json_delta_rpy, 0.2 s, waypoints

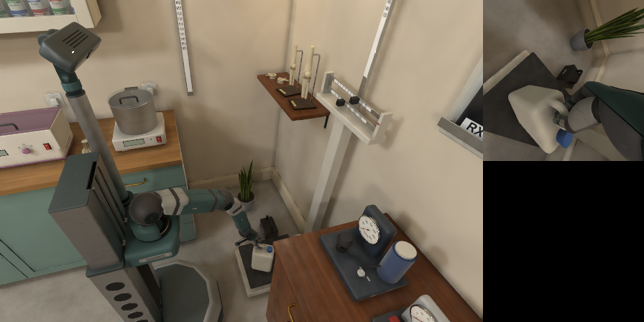R 564 143 322, 36 -46 -81, 31 88 -37, 0, tips 19 43 123, 21 52 125, 4 59 123. Camera 221 -652 1740, 21 73 -65, 96 -27 0

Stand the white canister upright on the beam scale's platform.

{"arm": {"position": {"x": 0.0, "y": -1.0, "z": -6.1}, "rotation": {"roll": -0.4, "pitch": 0.6, "yaw": 0.0}, "thumb": {"thumb_x": -0.5, "thumb_y": 15.5, "thumb_z": -7.0}, "index": {"index_x": -1.5, "index_y": -12.0, "index_z": -5.5}, "middle": {"middle_x": 0.0, "middle_y": -2.0, "middle_z": -0.5}}}
